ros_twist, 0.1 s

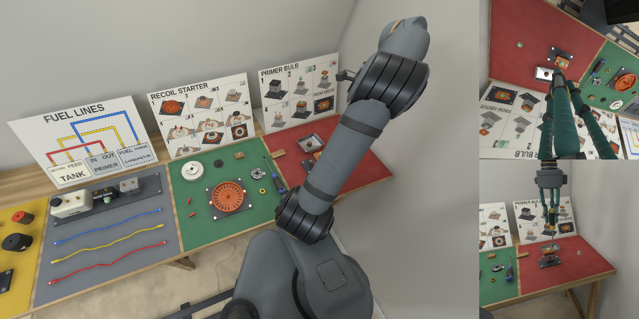R 573 -4 248, 0 0 -100, -96 -26 0, 32. Camera 6 191 772, 51 18 -84, 33 -94 0

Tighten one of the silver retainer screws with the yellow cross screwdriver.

twist: {linear: {x: 0.001, y: 0.004, z: 0.001}, angular: {x: -0.01, y: 0.00, z: 2.23}}
gripper: {position: 0.015}
